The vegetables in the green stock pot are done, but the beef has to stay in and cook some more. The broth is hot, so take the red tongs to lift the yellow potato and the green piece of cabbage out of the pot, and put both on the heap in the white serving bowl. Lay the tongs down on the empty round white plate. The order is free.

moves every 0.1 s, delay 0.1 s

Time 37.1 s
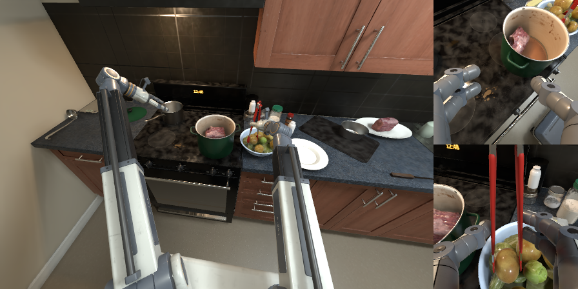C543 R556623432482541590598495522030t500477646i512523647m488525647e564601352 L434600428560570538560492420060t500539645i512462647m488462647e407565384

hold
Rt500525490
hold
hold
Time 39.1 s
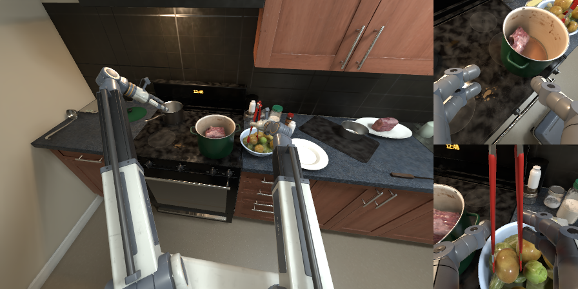C543 R556623432482541590598495522030t500477646i512523647m488525647e564601352 L434600428560570538560492420060t500539645i512462647m488462647e407565384

R500498499t500512496i500488496m500489497
R500491499t500511497i500489497m500491498
R501483499t500510497i500490497m500492498
R501476498t500509498i500491498
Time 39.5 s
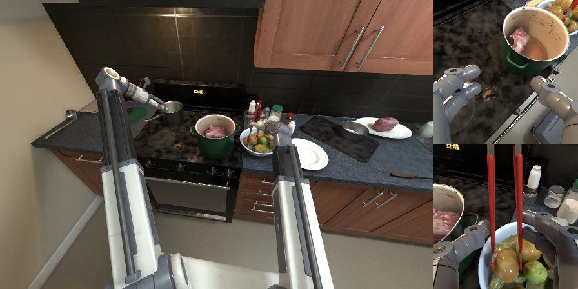C543 R556622432482541589598495522031t500476647i512523647m488525648e564600352 L434600429560570538560492420060t500539645i512462647m488462647e407565384

R501473498i500492498m500493498
R500468498t500508498i500493498m500494499
R500465499
R500468499i500495499m500497499
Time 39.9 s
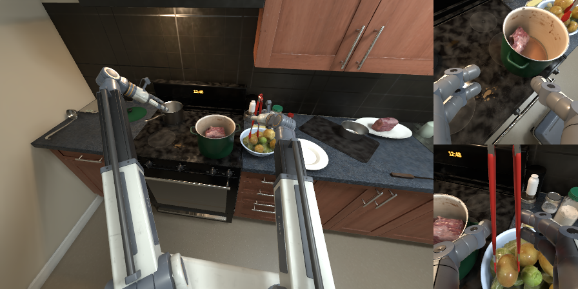C543 R556610432482541589598495522026t500479646i512521647m488522647e564589352 L434600428560570538560492420060t500539645i512462647m488462647e407565384

R500474499
R500485498i500496499
Rt500504499
hold
